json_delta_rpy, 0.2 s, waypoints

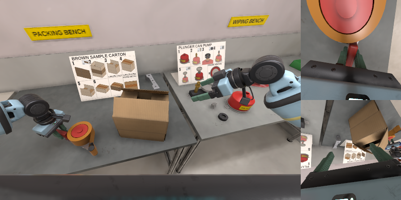R 470 -209 273, 39 59 -71, -84 55 0, 110. L 377 430 70, -2 1 -100, -97 26 2, 22. Base. Head 0 45. Camera 91 0 596, 71 0 -71, 0 -100 0

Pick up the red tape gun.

{"right": {"position": {"x": -0.1, "y": 0.1, "z": 0.3}, "rotation": {"roll": -0.1, "pitch": -0.4, "yaw": 0.1}}, "left": {"position": {"x": -0.3, "y": 0.3, "z": -23.6}, "rotation": {"roll": -0.1, "pitch": -0.3, "yaw": -0.3}, "grip": 0.01}, "base": {"forward": 0.2, "left": 0.2, "turn_left": 0.0}, "head": {"pan": 0.0, "tilt": -0.1}}
